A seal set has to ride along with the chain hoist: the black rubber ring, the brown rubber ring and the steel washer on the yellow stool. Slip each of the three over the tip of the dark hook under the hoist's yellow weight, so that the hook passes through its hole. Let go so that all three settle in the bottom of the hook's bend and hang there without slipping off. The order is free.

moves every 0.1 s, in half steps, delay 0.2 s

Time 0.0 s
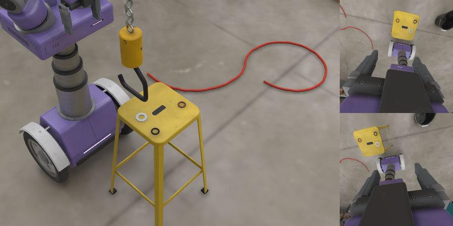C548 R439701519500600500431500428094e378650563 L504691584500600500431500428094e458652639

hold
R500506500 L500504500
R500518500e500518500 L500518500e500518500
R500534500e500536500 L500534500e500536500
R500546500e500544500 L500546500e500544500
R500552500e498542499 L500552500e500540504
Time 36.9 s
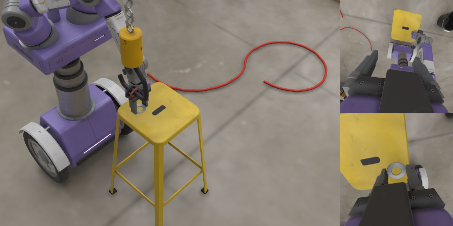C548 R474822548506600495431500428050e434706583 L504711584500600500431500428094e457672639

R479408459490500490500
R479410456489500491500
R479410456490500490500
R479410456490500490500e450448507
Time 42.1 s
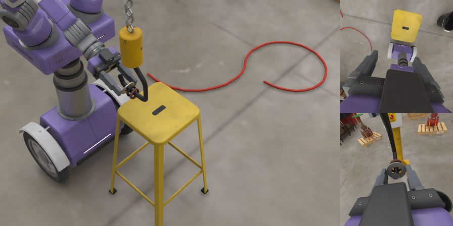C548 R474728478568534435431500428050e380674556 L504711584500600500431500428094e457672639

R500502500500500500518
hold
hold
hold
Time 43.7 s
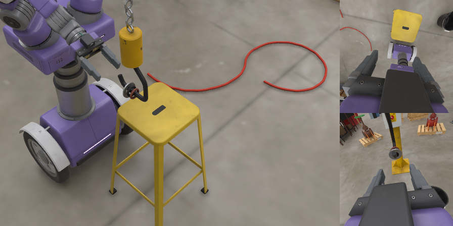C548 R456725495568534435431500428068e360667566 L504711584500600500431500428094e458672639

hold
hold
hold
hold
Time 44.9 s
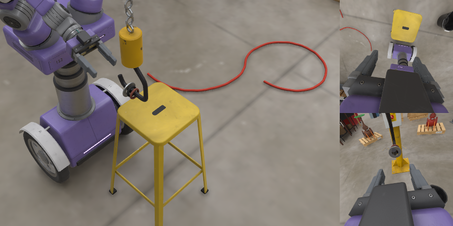C548 R456725496568534435431500428068e359667566 L504711584500600500431500428094e457672639

hold
hold
hold
hold
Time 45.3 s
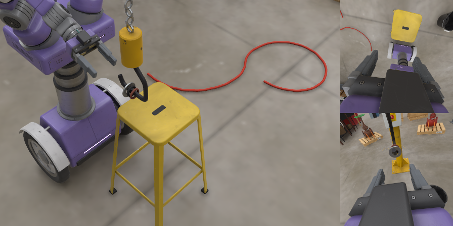C548 R456725496568534435431500428068e359667566 L504711584500600500431500428094e457672639

hold
hold
hold
hold
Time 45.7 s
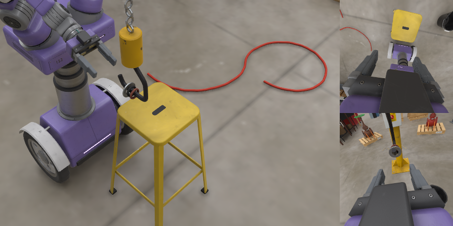C548 R456725496568534435431500428068e359667566 L504711584500600500431500428094e457672639

hold
hold
hold
hold
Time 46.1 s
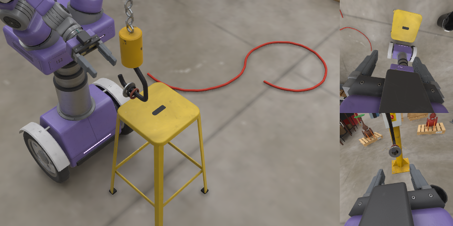C548 R456725496568534435431500428068e359667566 L504711584500600500431500428094e457672639

hold
hold
hold
hold
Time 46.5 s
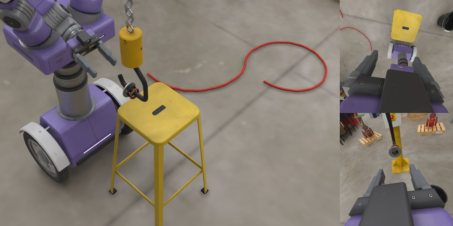C548 R456725496568534435431500428068e359667566 L504711584500600500431500428094e457672639

done
